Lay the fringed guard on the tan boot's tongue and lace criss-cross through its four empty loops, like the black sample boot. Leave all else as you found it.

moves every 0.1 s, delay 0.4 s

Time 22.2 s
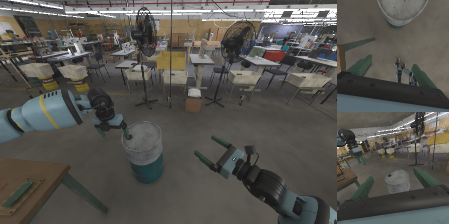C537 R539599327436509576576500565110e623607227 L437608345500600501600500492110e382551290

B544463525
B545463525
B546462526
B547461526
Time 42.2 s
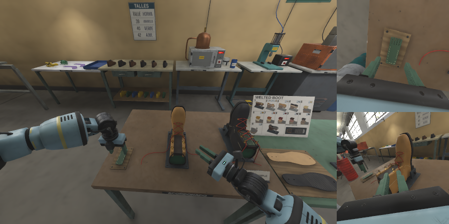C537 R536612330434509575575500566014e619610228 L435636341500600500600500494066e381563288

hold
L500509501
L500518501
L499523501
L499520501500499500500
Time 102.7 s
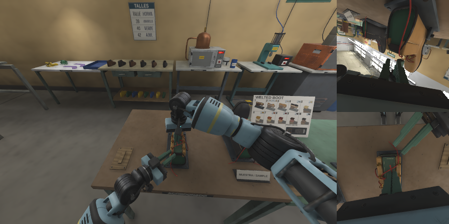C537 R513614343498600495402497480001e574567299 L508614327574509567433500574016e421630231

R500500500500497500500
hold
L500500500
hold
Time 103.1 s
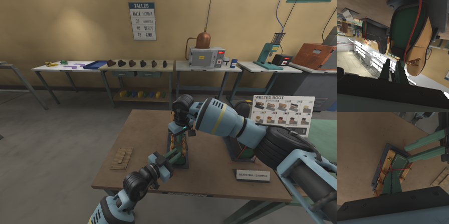C537 R517616345500600500419500442001e578566299 L514615330574509567433500574016e428631232

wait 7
R502503499501499500500
R504505497502497501500 L501500501
R504507498502497501500
R502506500 L502501501
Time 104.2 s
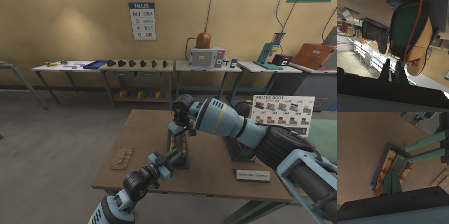C537 R517616345500600500419499441001e578566299 L514615330574509567433500574016e429632232

R500504500501499500500
hold
L501500501
L501500501499500500500
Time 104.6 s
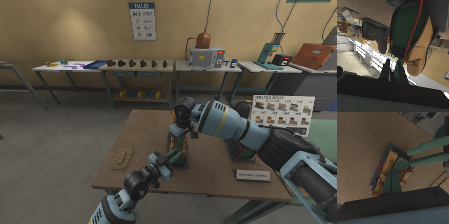C537 R518618344499600502421500439001e580567298 L514615330574509567433500574016e429632233

R500500498 L501501501
R500500495 L501501501
R500500494
R500500495 L501500500
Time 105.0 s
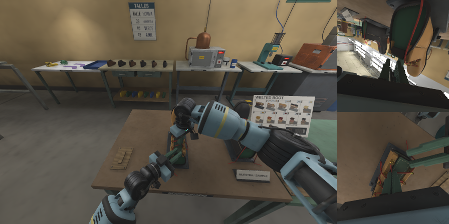C537 R518619344499600503421500438001e581568298 L515615330574509567433500574016e429632233

R502501495500502500500 L501500501
R505501496500507500500
R507501498499518500500 L501500501
R506500500499527500500e502507498 L501500501
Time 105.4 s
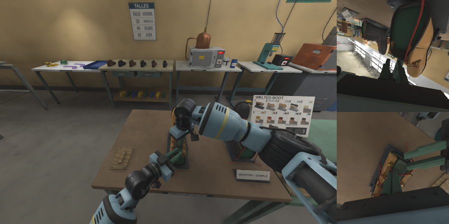C537 R518619342499600503421500438001e582568297 L515615330574509567433500574016e430632233

R506500500499532500500 L501501501
R505500500499534500500 L501501501
R505500499499534500500
R505501498499533500500 L501500501
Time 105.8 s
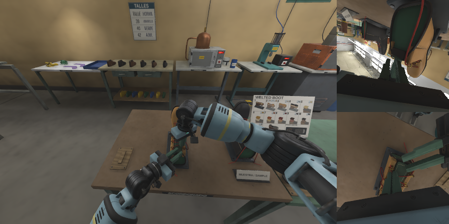C537 R520619341499600502411500454001e584569297 L515616331574509567433500574016e430632234

R505501498499533500500 L502500501
R504500498499532500500
R502500498499522500500
R500500499499510500500
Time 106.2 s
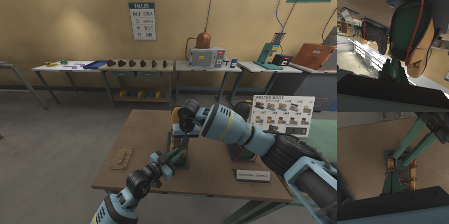C537 R522619340500600501400500502001e584571296 L516616331574509567433500574016e431632234

hold
R500500500
hold
hold
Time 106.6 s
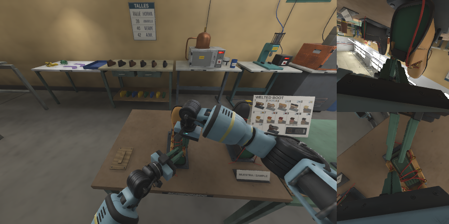C537 R523619339501600500408501539001e585573295 L516616331574509567433500574016e431632234

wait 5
L503501502
L506501503
L508501504
L507501505
L507501505
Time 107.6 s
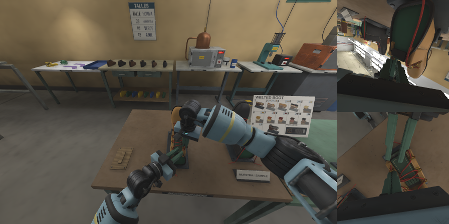C537 R523619339501600500408501540001e585573295 L516616331574509567433500574016e431632234

L506500505
L504500503
L501500501
hold
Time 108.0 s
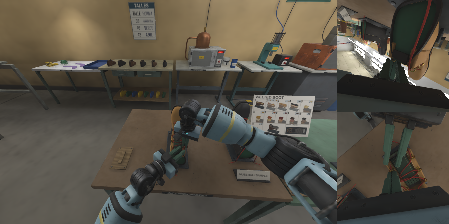C537 R523619339501600500408501540001e585573295 L519616333574509567433500574016e434632236

hold
hold
L500500500500500500493
hold
L500500500500500500497
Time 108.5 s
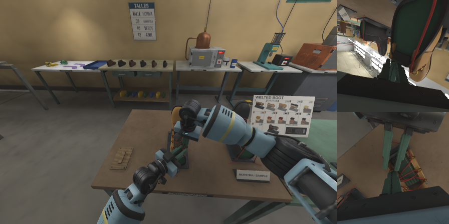C537 R523619339501600500408501540001e585573295 L521616334574509567433500574016e436632237

hold
L500500500500500500497
hold
hold
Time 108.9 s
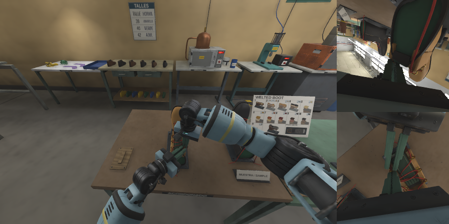C537 R523619339501600500408501540001e585573295 L521616334574509567433500574002e436632237

L500500499
L499500498
hold
hold
hold
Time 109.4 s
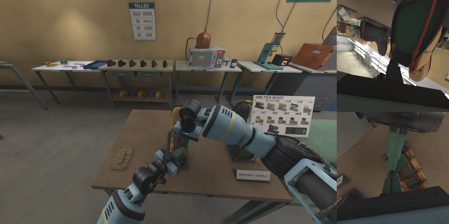C537 R523619339501600500408501540001e585573295 L521616334574509567433500574000e436632237

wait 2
R501500500500500500510
R501500500500500500508
R500500500
hold
R499498500 L498500495
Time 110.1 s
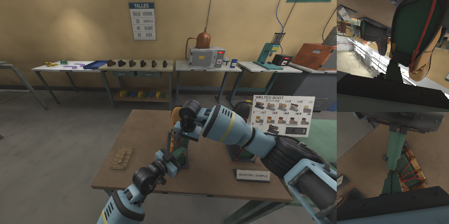C537 R523619339500600499408501540001e585573295 L520616334574509567433500574000e436632237

R500492500 L495498482499502501500
R500487500 L493499470498503504500
R500485501 L495503465496505506500
R499486501 L498508464495507507500
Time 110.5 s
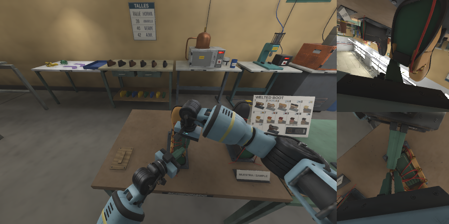C537 R523619339500600499408501540009e585573295 L520616334574509567433500574000e435632236

R499486502 L501513467494508508500
R500486503 L503518469494508508500e486498492
R500486503e501486503 L503522471495507508500e486498494
R500486503e501484503 L503524472495507509500e488498495
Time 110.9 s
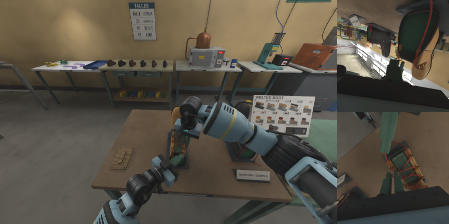C537 R523615339500600500408501540009e585571296 L518616323576515563436499577000e432632229

R500486504 L502526475494508509500e490498497
R499486505 L503527477494508508500e490498499
R499487505 L502530478494507508500
R499489504e499488502 L502526482495506507500
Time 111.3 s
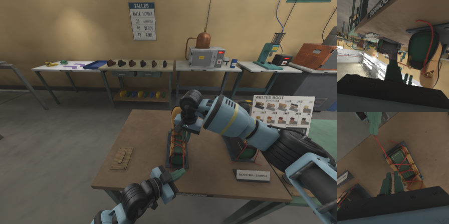C537 R523609340500600500408500540009e585566297 L519624309580529553445499584000e426631224

R499494502 L501514491
L500504498
R500501500 L500500500500501500500
hold
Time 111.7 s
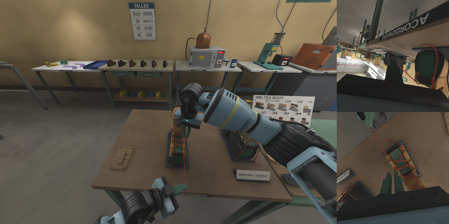C537 R523603342500600499408501540009e584562298 L520636299580543541455500589000e422631223

hold
L500500500
L500501498
L500503496
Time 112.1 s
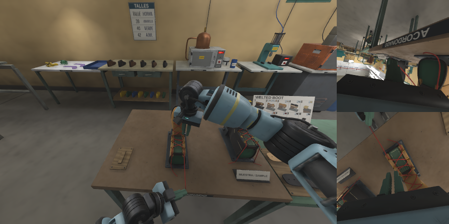C537 R523601343500600499408501540009e583560299 L520639297580547537458500591000e421630223

L500503495
L500503494
L500503494
L500503495
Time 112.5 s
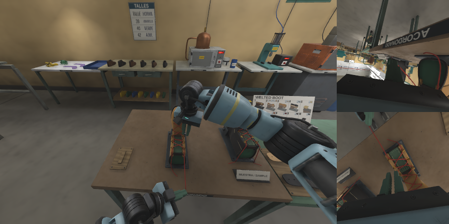C537 R523601343500600499408501540009e583560299 L520640296580547537458500591000e421630223

L500503495
L500500501
hold
L500500500
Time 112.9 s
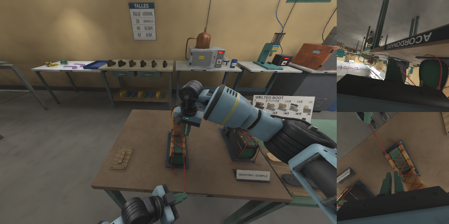C537 R523601343500600499408501540009e583560299 L520641294580546537458500591000e420630221

hold
hold
hold
hold
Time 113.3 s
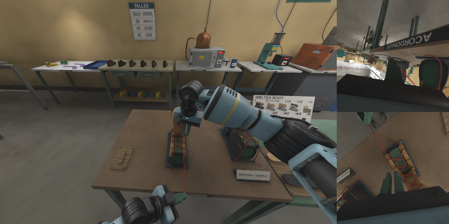C537 R523601343500600499408501540009e583560298 L520641294580546537458500591000e420630221

hold
hold
hold
R500500500500500500531 L500500500500500500540
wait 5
R502499499 L497498500
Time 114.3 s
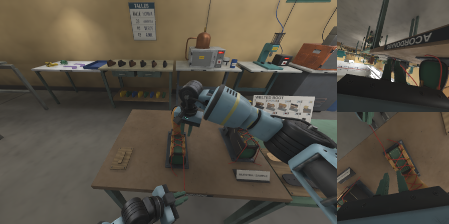C537 R523601343500600499408501540028e583560299 L520641294580546537458500591016e420630221

R511494498 L486492497
R520488496e520489496 L474487495
R524486495e524484494 L469484494
R524486495e522487493 L470484494
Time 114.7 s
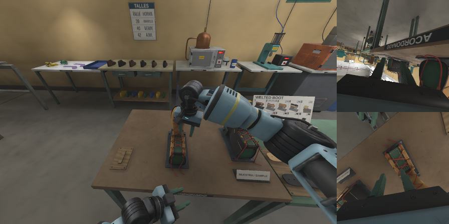C537 R523601343500600499408501540040e583560299 L520641294580546537458500591040e420630221

R523486495e520490493 L472484495
R522488496e519489493 L475487496
R516491496e515488494 L482490497
R511493498e510489496 L488493498
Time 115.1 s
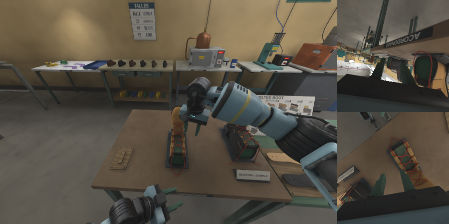C537 R530597341500600500408500540040e590556297 L511636292580547537458500591040e412628219

R506497499 L494497499
R502499500
hold
L500500500
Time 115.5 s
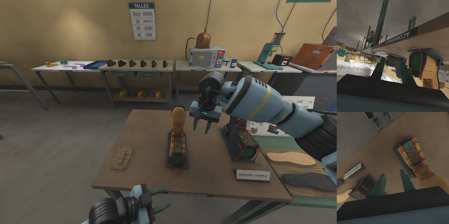C537 R539592340500600500408500540040e598551294 L500630290580547537458500591040e401623218

hold
hold
hold
hold
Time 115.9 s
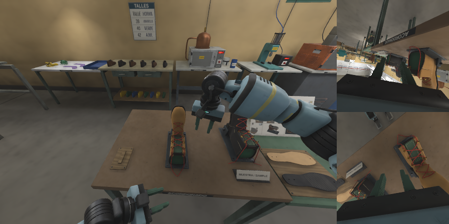C537 R540591339500600500408500540040e600550293 L499629290580547537458500591040e399622218

hold
hold
hold
hold
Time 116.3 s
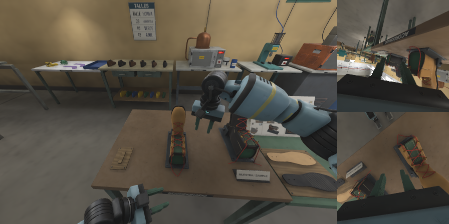C537 R540591339500600499408500540040e600550293 L499629290580546537458500591040e399622218

hold
hold
hold
hold
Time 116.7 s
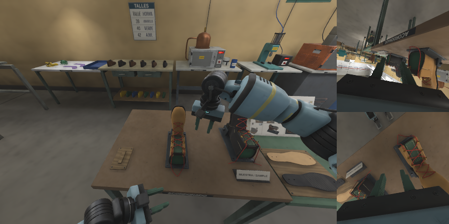C537 R540591339500600499408500540040e600550293 L499629290580546537458500591040e399622218

done
